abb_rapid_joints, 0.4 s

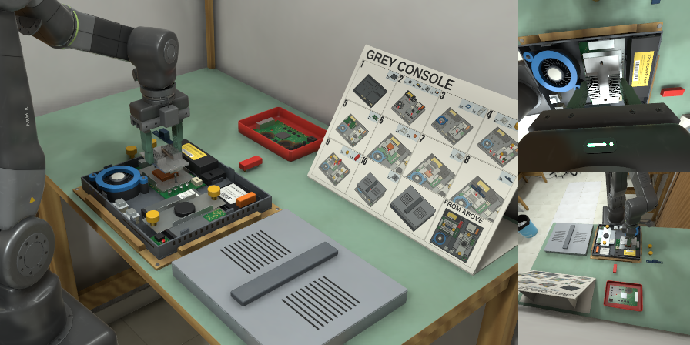R joints -19 18 99 0 64 -64, 445 61 69, 0 0 -100, 99 -13 0, 57. Torso joints 300. Base. Camera -286 -892 734, 63 58 -52, 68 -73 0
MoveAbsJ [-18.6,18.0,98.6,-0.1,63.6,-63.6], vmax, fine, tool0;
g_MoveTo 57.1;
Set_torso [299.8];
Set_base [0.0,0.0,0.0];

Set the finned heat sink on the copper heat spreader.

MoveAbsJ [-18.6,18.4,98.9,-0.1,62.9,-63.6], vmax, fine, tool0;
g_MoveTo 47.2;
Set_base [-0.1,-0.1,0.0];
